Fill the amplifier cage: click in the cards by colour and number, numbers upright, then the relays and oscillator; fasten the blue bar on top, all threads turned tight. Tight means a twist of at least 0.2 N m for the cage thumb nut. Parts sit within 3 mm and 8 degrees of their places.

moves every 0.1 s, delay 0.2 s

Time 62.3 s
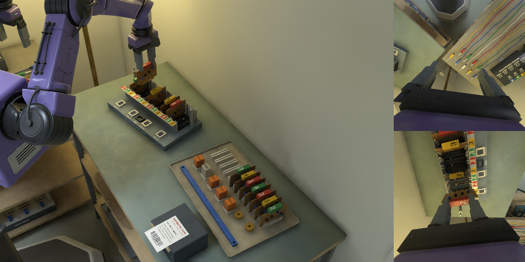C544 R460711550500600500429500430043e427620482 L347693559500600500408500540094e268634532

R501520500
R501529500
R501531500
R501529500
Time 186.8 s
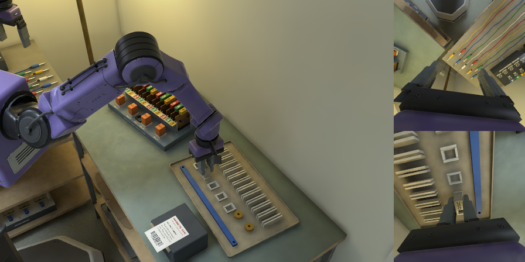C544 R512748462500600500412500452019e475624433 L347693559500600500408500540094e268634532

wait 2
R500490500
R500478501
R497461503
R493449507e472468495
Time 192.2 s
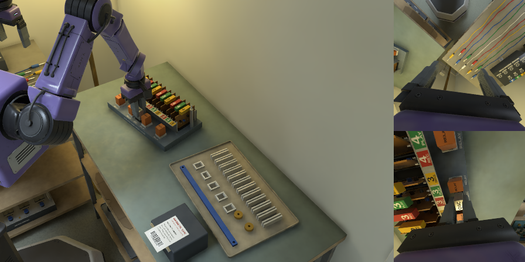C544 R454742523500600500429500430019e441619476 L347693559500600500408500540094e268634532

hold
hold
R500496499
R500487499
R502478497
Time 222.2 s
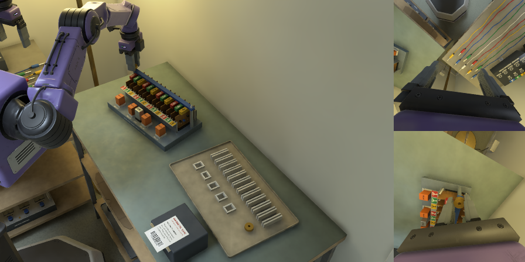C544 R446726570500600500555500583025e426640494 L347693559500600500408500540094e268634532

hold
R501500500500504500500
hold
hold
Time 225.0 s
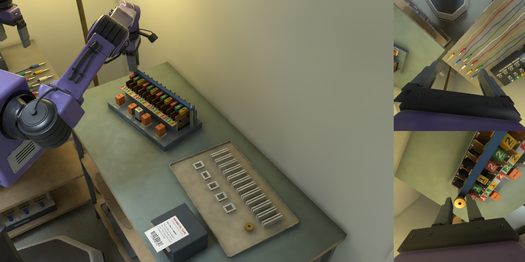C544 R446726570500600500510500400033e447646490 L347693559500600500408500540094e268633532

R501500500500425501500
R501500500500425500500
R500500500501424500500
R500499500501424500500
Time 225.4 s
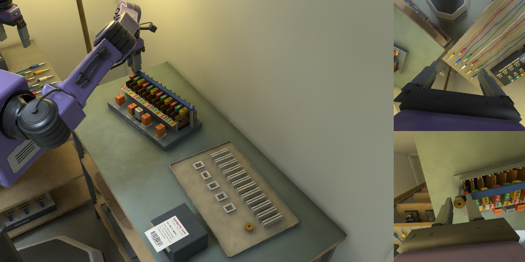C544 R446726570500600499580500440033e451649489 L347693559500600500408500540094e268633532

R500500500500432500488e509513497
R500500500500470500500
R500500500500515500500
R501500500500551500500
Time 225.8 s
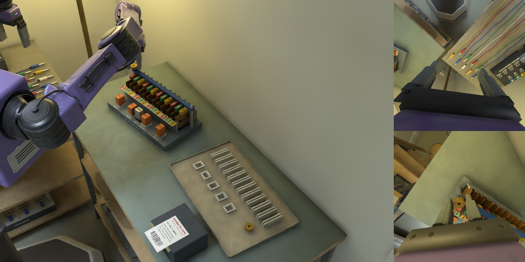C544 R446726570500600500600500507025e453653488 L347693559500600500408500540094e268633532

R501500500500568500500
R500500500500574500494
R500500500500575500500
R500500500500576500500
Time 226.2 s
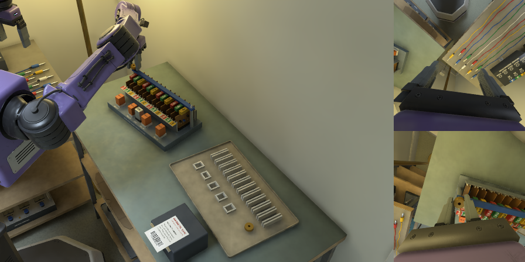C544 R446726570500600500591500458025e452651489 L347693559500600500408500540094e268633532

R500500500500576500500e491491502
R500500500500576500500
R500500500500576500500
R500500500500576500500
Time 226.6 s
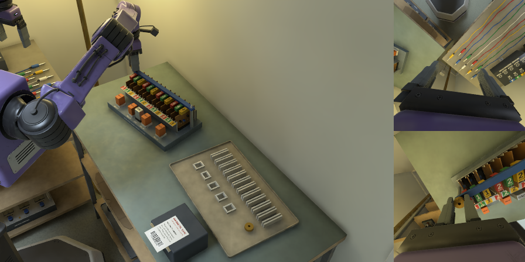C544 R446726570500600500520500402025e448646489 L347693559500600500408500540094e268633532

R500500500500576500500
R500500500500575500500
R500500500500575500500
R500500501500576500500
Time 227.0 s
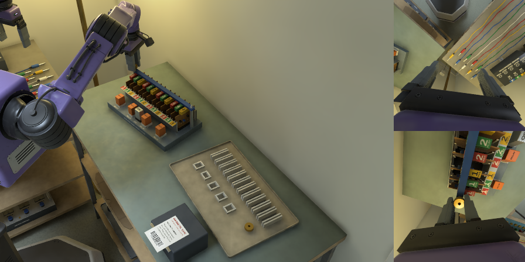C544 R446726570500600500441500419025e444643490 L347693559500600500408500540094e268633532

R500500501500576500500
R500500501500576500500
R501500501500576500500
R501499501500576500500
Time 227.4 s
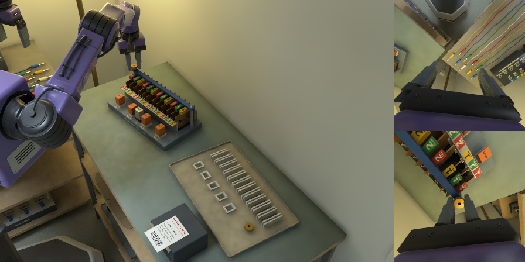C544 R446726569500600500401500488025e439641492 L347693559500600500408500540094e268633532

R501499501500576500500e488498503
R501499501500575500500
R501499501500576500500
R501499501500576500500
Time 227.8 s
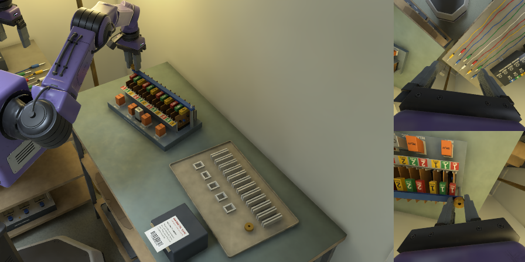C544 R446726569500600500424500565025e435640493 L347693559500600500408500540094e268634532

R501499501500576499500
R501499501500575499500
R501499500500575499500
R501499500500576500500
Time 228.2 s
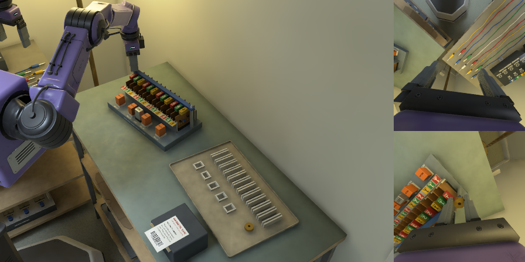C544 R446726570500600500497500600025e430640494 L347693559500600500408500540094e268634532

R501499500500572500500
R501499500500553500500
hold
hold
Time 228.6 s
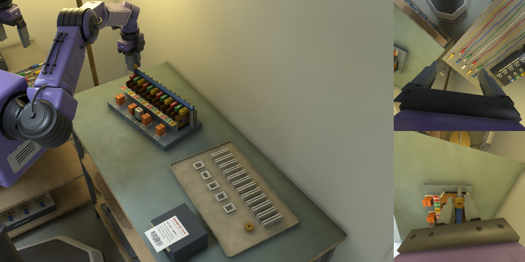C544 R446726570499600500568500574025e426640494 L347693560500600500408500540094e268634532

R501499500499504499500
hold
hold
R501499500500500500500
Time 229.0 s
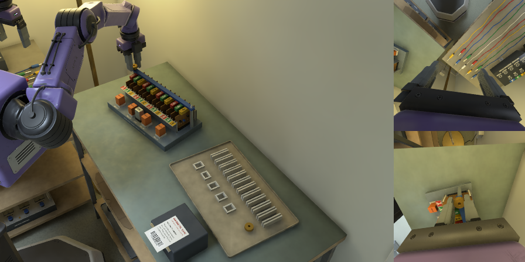C544 R446726570500600500575500566025e425640495 L347693559500600500408500540094e268634532

R501499500500487500510
R501499500500465500508
R500500499500444500500
R500500499500432500500
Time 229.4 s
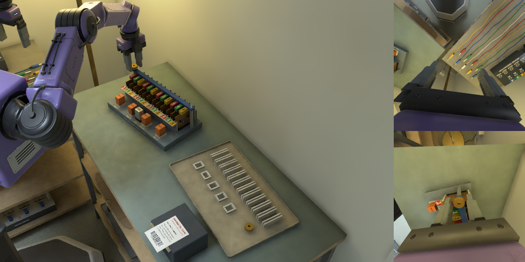C544 R446726570500600500567500574033e426640494 L347693559500600500408500540094e268634532

R500500499500427500500
R500500500500425500500
R500500500500424500500
R500500500500424500500
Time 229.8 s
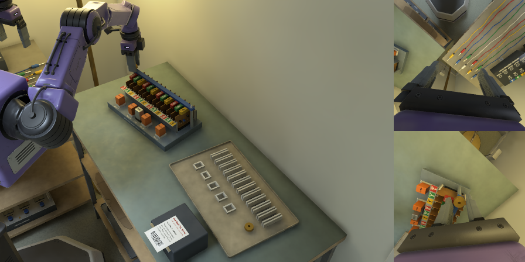C544 R446726570500600500498500600033e430639494 L347693559500600500408500540094e268634532

R500500500500424500500
R500500500500424500500
R500500500500424500500
R500500500500425500500
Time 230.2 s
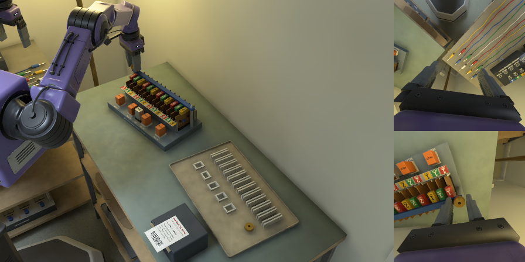C544 R446726570500600500424500565033e434640493 L347693559500600500408500540094e268634532

R500500500499425500500
R500500500499425500500
R500499500500424500500e518507496
R500500500500424500500
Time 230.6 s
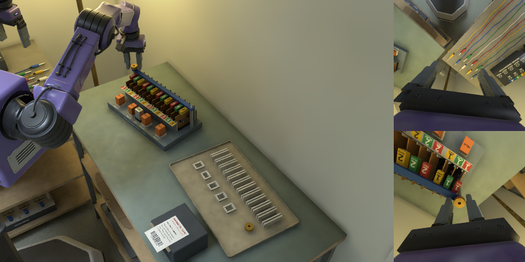C544 R446726570500600500401500489033e439641492 L347693559500600500408500540094e268634532

R500500499500424500500
R500500500500424500500
R500499500500424500500
R500500500500425500500
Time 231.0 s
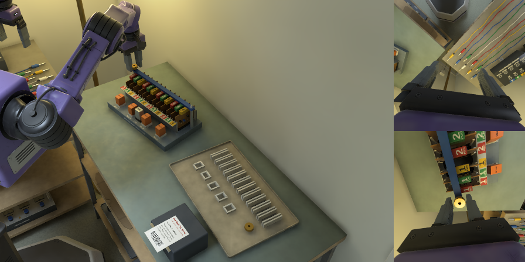C544 R446726570500600500441500419033e444643490 L347693559500600500408500540094e268634532

R500500500500425500500
R500500500500425500500
R500500500500424500500
R501499500500424500500e514512496
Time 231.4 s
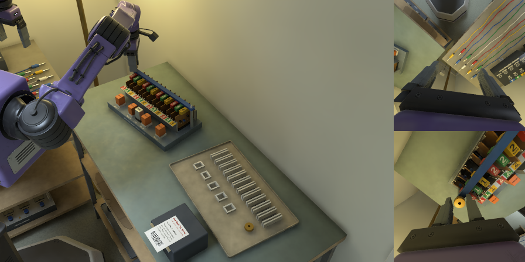C544 R446726570500600500520500402033e447646490 L347693559500600500408500540094e268634532

R500500500500424500500
R501500500500424501500
R500500500500425501500
R500500500500425500500
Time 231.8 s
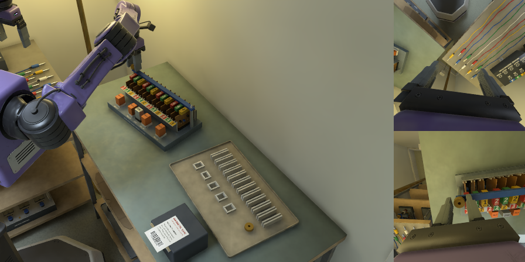C544 R446726570500600500586500449033e451650489 L347693559500600500408500540094e268633532

R500500500500449500488
R500500500500493500500
R501500500500535500500
R501500500500561500500e495493501
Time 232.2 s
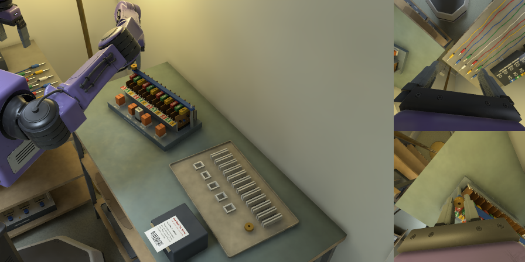C544 R446726570500600500600500506025e453652488 L347693559500600500408500540094e268633532

R500500500500572500494
R500500500500575500500
R500500500500575500500
R500500500500575500500
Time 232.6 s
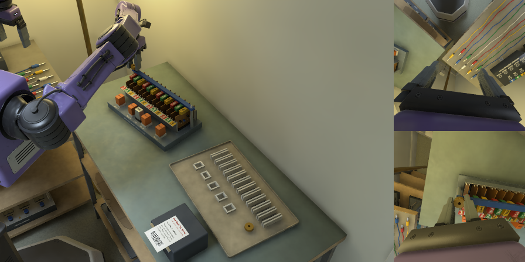C544 R446726570500600500580500440025e451650489 L347693559500600500408500540094e268633532

R500500500500576500500
R500500500500576499500
R500500500500576499500
R500500500500576499500e489492503
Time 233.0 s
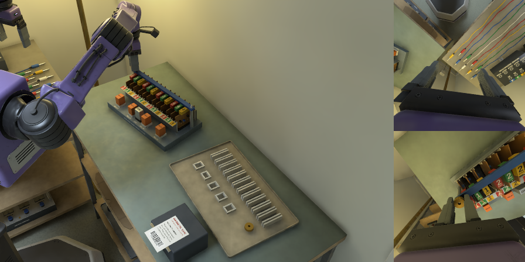C544 R446726570499600500510500400025e447646490 L347693559500600500408500540094e268633532

R500500500500576500500
R500500500500576500500
R500500501500576500500
R500500501500576500500
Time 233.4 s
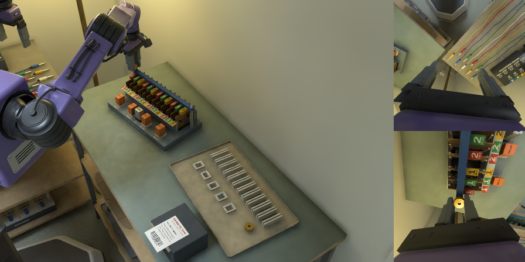C544 R446726569500600500433500426025e444643490 L347693559500600500408500540094e268633532

R500499501500576500500
R500499501500575500500
R501499501500575500500
R501499501500576500500
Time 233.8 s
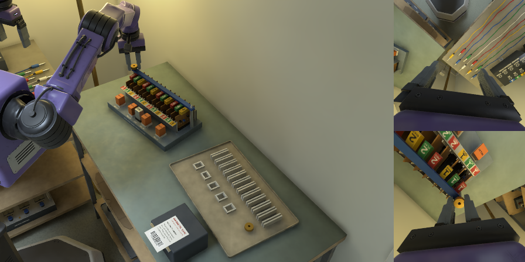C544 R446726569500600500400500499025e439641492 L347693559500600500408500540094e268633532

R501499501500576500500
R501499501500576500500
R501499501500576499500
R501499501500576499500
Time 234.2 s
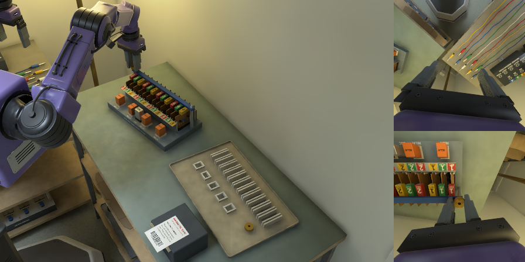C544 R446726569499600500432500573025e434640493 L347693559500600500408500540094e268633532

R501499501500576499500
R501499501500575499500
R501499500500575499500
R501499500500576500500
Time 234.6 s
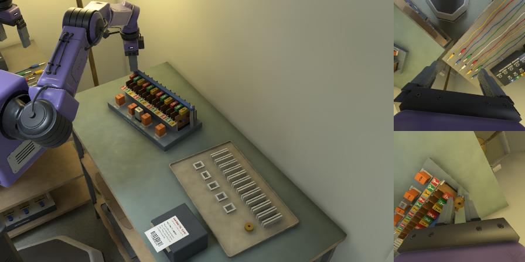C544 R446726570500600500497500600025e430639494 L347693559500600500408500540094e268633532

R501499500500564500500
R501499500500542500500
hold
hold
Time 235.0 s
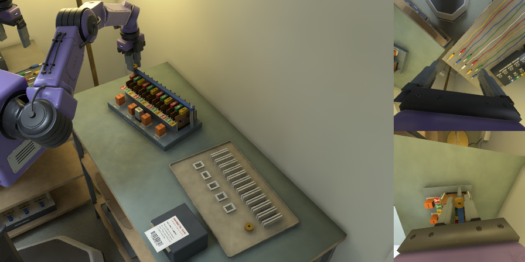C544 R446726570500600500571500570025e425640495 L347693560500600500408500540094e268633532

hold
hold
R501499500500477500510
R501499500500454500508
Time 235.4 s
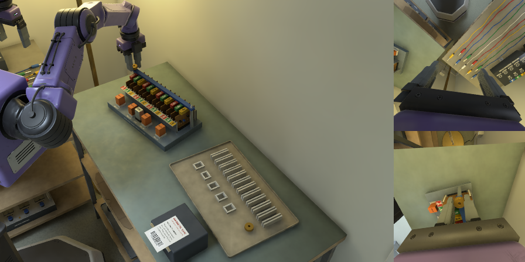C544 R446726570500600500576500565025e425640495 L347693560500600500408500540094e268633532

R500500499500435500500
R500500499500427500500
R500500500500425500500
R500500500500424500500
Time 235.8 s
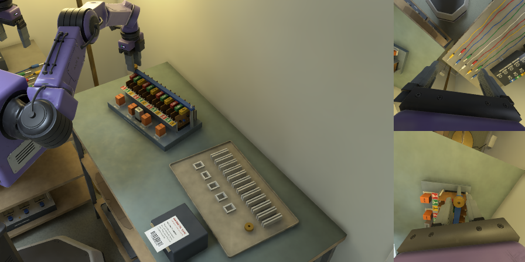C544 R446726570500600500528500596033e428639494 L347693559500600500408500540094e268633532

R500500500500424500500
R500500500500424500500e517501495
R500500500500424500500
R500500500500425500500
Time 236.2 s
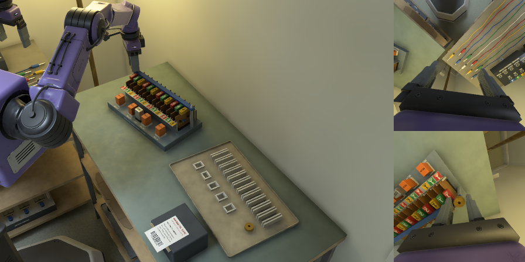C544 R446726570500600500448500585033e432640493 L347693559500600500408500540094e268633532

R500500499500425500500
R500500499500425500500
R500500500500424500500
R500500500500424500500
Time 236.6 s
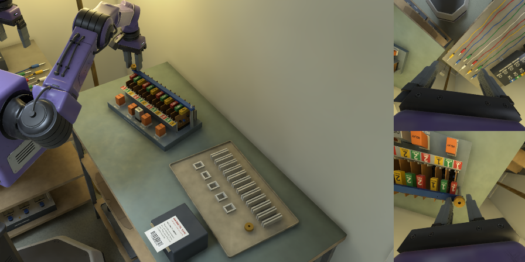C544 R446726570500600500402500520033e437641492 L347693559500600500408500540094e268633532

R500500500500424500500
R500500500500424500500
R500500500500424500500
R500499500500425500500e517510496
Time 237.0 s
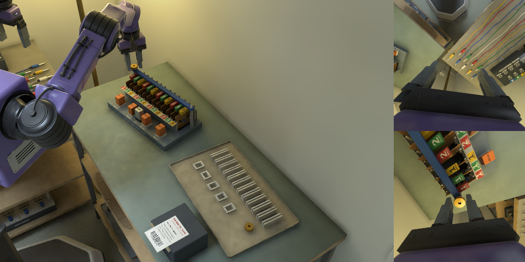C544 R446726570500600500419500441033e442642491 L347693559500600500408500540094e268633532

R500500500500425500500
R501500500500425500500
R501500500500424500500
R500500500500424501500
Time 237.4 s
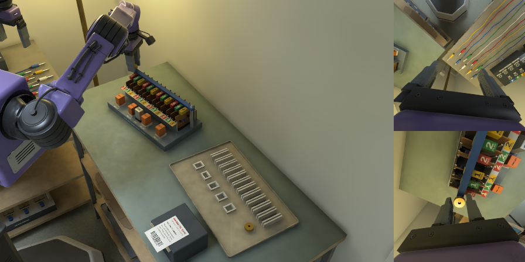C544 R446726570500600499489499401033e447645490 L347693559500600500408500540094e268634532

R500499500500424500500
R500500500501424500500
R500499500501424500500
R500500500500425501500
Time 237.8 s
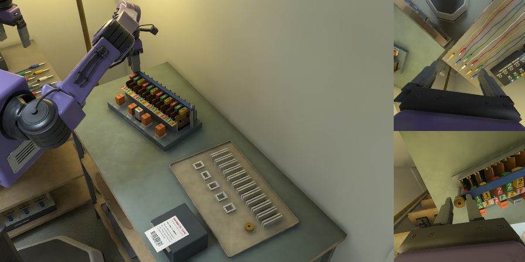C544 R446726570500600500566500425033e450648489 L347693559500600500408500540094e268633532

R500500500500425500500
R500500500500432500488e509513498
R500500500500470500500
R501500499500515500500
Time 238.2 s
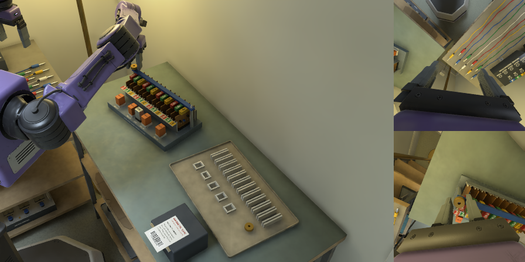C544 R446726570500600500600500496025e453652488 L347693559500600500408500540094e268633532

R501500499500551500500
R500500499500568500494
R500500500500574500500
R500500500500575500500
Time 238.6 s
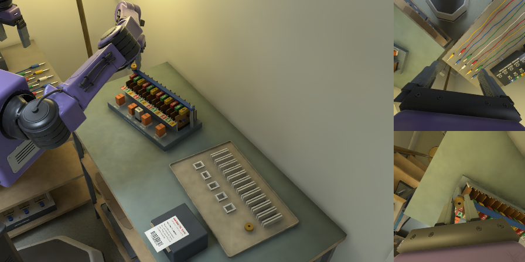C544 R446726570500600500594500467025e452650489 L347693560500600500408500540094e268633532

R500500500500575500500e491491502
R500500500500576500500
R500500500500576500500
R500500500500576500500
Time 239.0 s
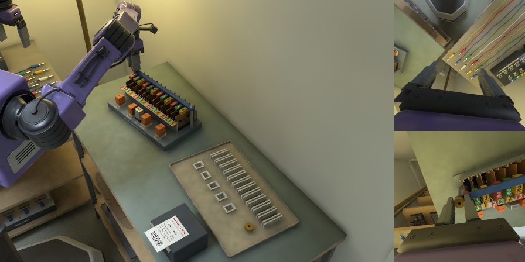C544 R446726570500600500540500408025e449647489 L347693559500600500408500540094e268633532

R500500500500576500500
R500500500500576500500
R500500500500576500500
R500499500500576500500
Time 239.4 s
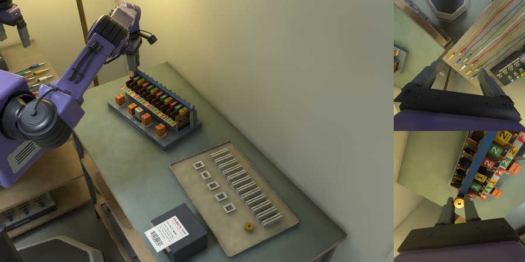C544 R446726570500600500459500409025e445644490 L347693559500600500408500540094e268633532

R500499501499576500500
R500499501499576500500e487497504
R500499501500575500500
R500499501500575500500
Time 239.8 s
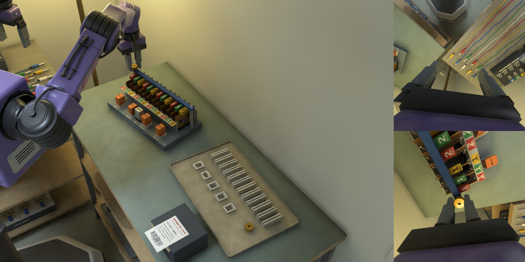C544 R446726569500600500405500469025e440641491 L347693559500600500408500540094e268634532

R501499501500576500500
R501499501500576500500
R501499501500576499500
R501499501500576499500
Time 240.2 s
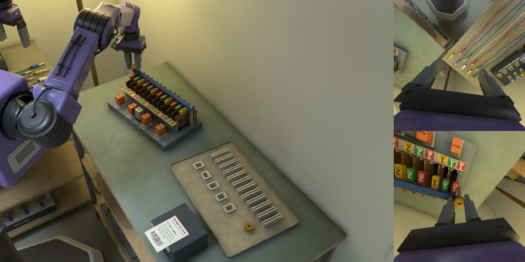C544 R446726569499600500413500549025e436640492 L347693559500600500408500540094e268634532

R501499501500576499500
R501499501500576499500
R501499501500575499500
R501499500500575499500
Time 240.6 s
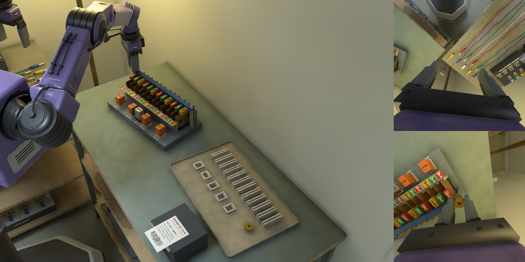C544 R446726570499600500477500597025e431640493 L347693559500600500408500540094e268634532

R501499500500576499500
R501499500500572500500
R501499500500553500500
hold
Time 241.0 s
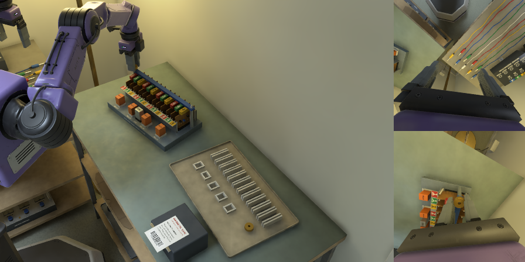C544 R446726570500600500555500583025e426640494 L347693560500600500408500540094e268634532

R501499500500513500500
hold
hold
hold
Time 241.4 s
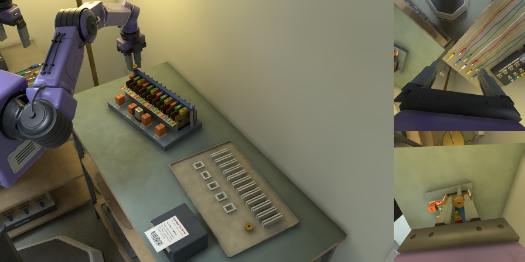C544 R446726570500600500575500566025e425640495 L347693559500600500408500540094e268634532

hold
R501499500500477500510
R501499500500453500509
R500499500500434500500
R500500500500427500500
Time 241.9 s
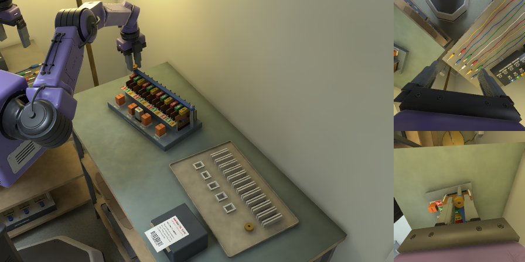C544 R446726570500600500569500573034e426640494 L347693559500600500408500540094e268634532

R500500500500425500500
R500500500500425500500
R500500500500424500500
R500500500500424500500
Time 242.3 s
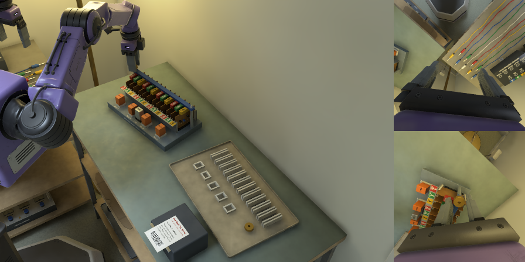C544 R446726570500600500497500600033e430640494 L347693559500600500408500540094e268634532

R500500500500424500500
R500500499500424500500
R500500499500424500500e518503496
R500500499500425500500
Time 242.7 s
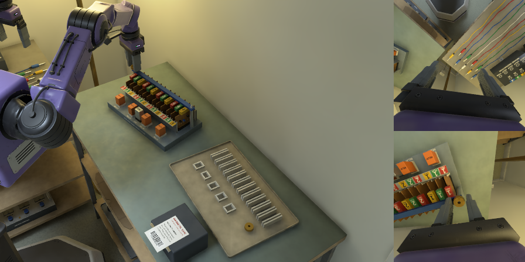C544 R446726570500600500424500565033e434640493 L347693559500600500408500540094e268634532

R500500500500425500500
R500500500500425500500
R500500500500424500500
R500500500500424500500
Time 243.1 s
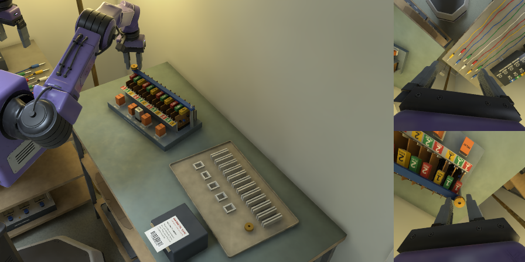C544 R446726570500600500401500489033e440641491 L347693559500600500408500540094e268634532

R500500500500424500500
R500499500500425500500
R500500500500425500500
R500500500500424500500e515511496
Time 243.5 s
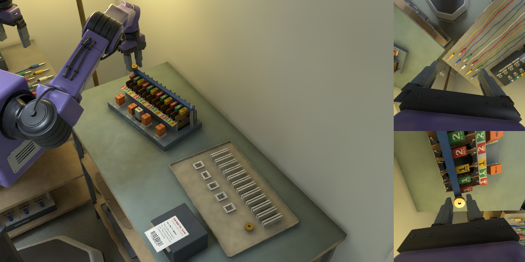C544 R446726570500600500441500419033e444643490 L347693559500600500408500540094e268634532

R500500500500424500500
R501500500500424500500
R501499500500425500500
R500500500500425500500
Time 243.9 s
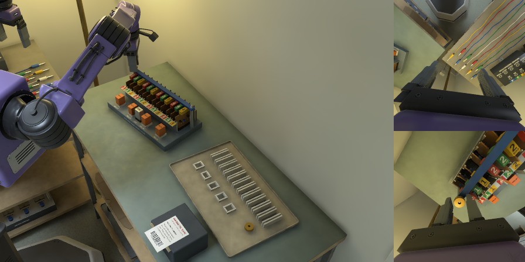C544 R446726570500600500520500402033e448647489 L347693559500600500408500540094e268634532

R500500500500424500500
R500500500500424500500
R500500500500424501500
R500499500500432501488e510513497
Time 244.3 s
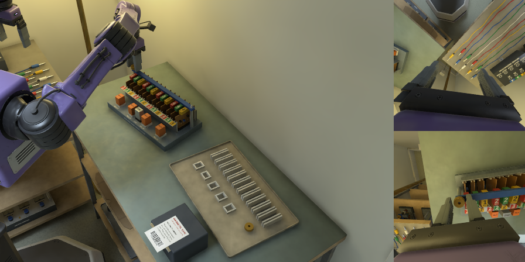C544 R446726570500600500586500448033e451650489 L347693559500600500408500540094e268634532

R500500500500470500500
R501500500500515500500
R501500500500551500495
R500500500500568500500
